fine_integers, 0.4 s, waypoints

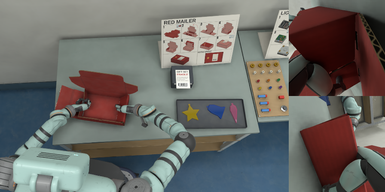R 496 -51 23, 40 37 -84, -20 93 32, 48, tips 12 8 104, 18 68 105, 3 68 105. L 499 161 45, 88 12 -47, -13 99 1, 0, tips 15 -30 91, 16 -41 91, 5 -38 52. Base. Camera 66 -250 1395, 35 7 -93, 20 -98 1
49589,-5066,2324,-1736,26408,5001,4795,1153,768,10430,1816,6825,10517,344,6821,10485,49941,16138,4494,-1336,20533,903,0,1504,-2998,9099,1630,-4111,9147,538,-3752,5238,0,0,0

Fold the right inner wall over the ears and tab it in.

49811,-5107,1693,-1803,26084,5180,3220,1259,985,10428,1816,6329,10517,344,6321,10485,49995,16105,4439,-1341,20511,896,57,1807,-5318,7490,2223,-2032,6852,535,-3747,5238,10,21,-1
